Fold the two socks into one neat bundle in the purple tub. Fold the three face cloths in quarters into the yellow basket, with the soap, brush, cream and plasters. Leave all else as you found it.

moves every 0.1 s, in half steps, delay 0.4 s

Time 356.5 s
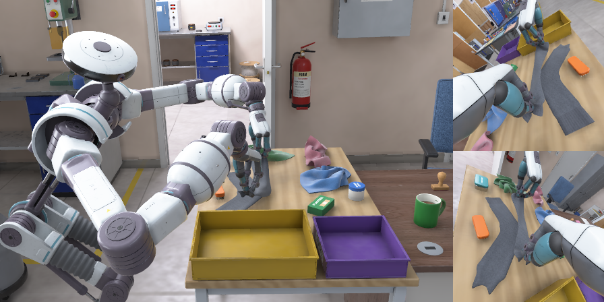C521 R513656583500600500563500578000t519550653i532557653m505563655e439637472 L528656651500600500468500595000t520453653i532440654m506439654e457620767

hold
hold
hold
hold
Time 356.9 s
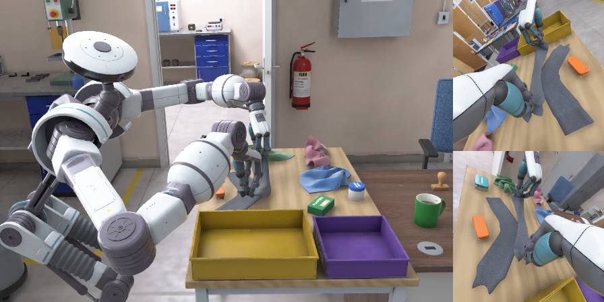C521 R513656583499600500563501578000t519550653i532557653m505564655e439637472 L528656651500600500468500595000t520453653i532440654m506439654e457620767

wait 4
R496502500 L496500500
R491502500 L488502501
R485502499501498498500 L479504501500498500500
R481504502 L475504501e487494512
R477508502 L470506501
R477510502500498500500 L470510501
R478510500 L472514502
R478514500 L472514502
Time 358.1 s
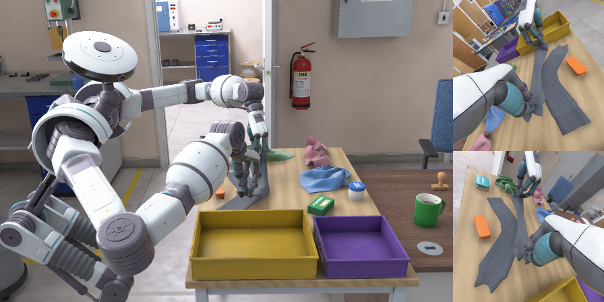C521 R511657583500600500562500578000t519550653i532557653m505564655e437637471 L525657651500600500467500594000t520453653i532440654m506439654e455619768

R479518501 L472518502499498502500
R479522501500498500500 L475522501
R481524502 L477524502
R481528502 L479526501
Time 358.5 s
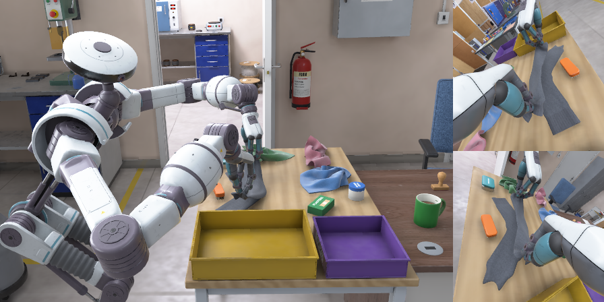C521 R506659584500600500562500579000t519550653i532557653m505564655e434637469 L518659652500600500467500594000t520453653i532440654m506439654e452620771

R481528502 L479528501
R485528499 L479530501500498500500
R485530499502498501500 L483530503e487502509
R486530502 L484528501
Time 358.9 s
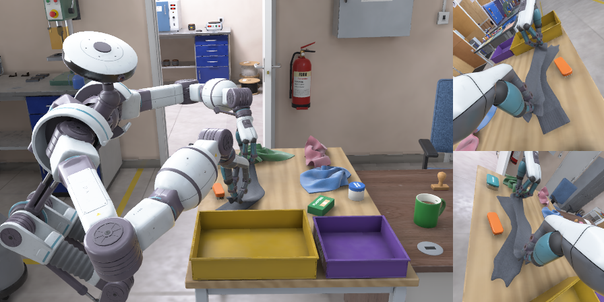C521 R502663584500600500561500579000t519550653i532557653m505564655e430639468 L514663652500600500466500594000t520453653i532440654m506439654e449622773

R487528500500498500500 L487526500
R491524500 L489526499
R494518499 L491520500
R496514500 L494514499
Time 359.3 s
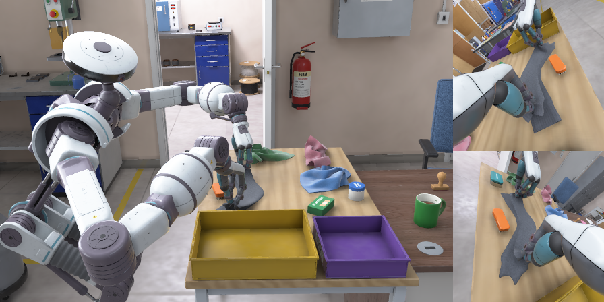C521 R499670584500600501560499580000t519550653i532557653m505564655e427640466 L510670652500600500465500594000t520453653i532440654m506439654e447623775

R496510500
hold
R500500500
hold
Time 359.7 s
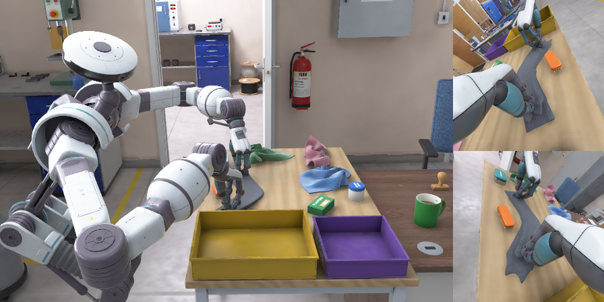C521 R497674584500600501560499580000t519550653i532557653m505564655e425641466 L508674652500600500465500594000t520453653i532440654m506439654e445625775

hold
Rt505523490i497490495m501493496 L499500502t504476490i497513494m500504497
R497500496t503504497i498506501m501506499 L500500504t502493497i499494501m500491500
R496500495t502485500i500526503m501515499 L499500506t501512500i499479501m500479502
R496498494t504481502i500528502m501519500 L498500508t502518500i500476501m500475502
R496498495t503476502i500526500m501519500 L496500507t501522501i499478499m500482500
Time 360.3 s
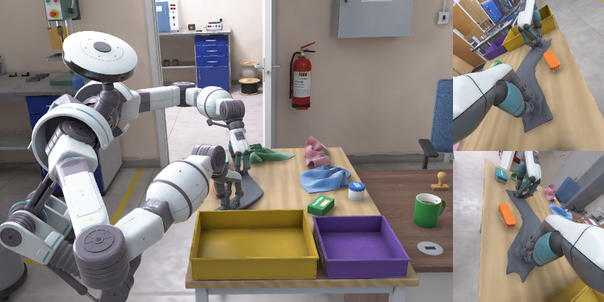C521 R497674584500600501560499580000t519550653i532557653m505564655e425641466 L508674652500600500465500594000t520454653i531440654m506439654e445625775

R496500495t500488500i499512499m500511500 L497500505t500511500i500488499m500492499
R496500495i499504499m500504500 L497498505t500503500i500496499
R496500494 L499498506
R496498494 L499500506
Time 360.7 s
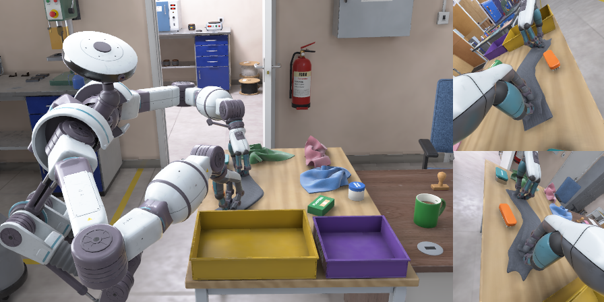C521 R496674583500600501560499580029t522533654i531583655m506583654e423640465 L507674653500600500465500594032t521469653i530417655m506415655e444625776

R496500495 L497500505
R496500495 L496500507
R496500495 L498498508
R496498494 L499500506
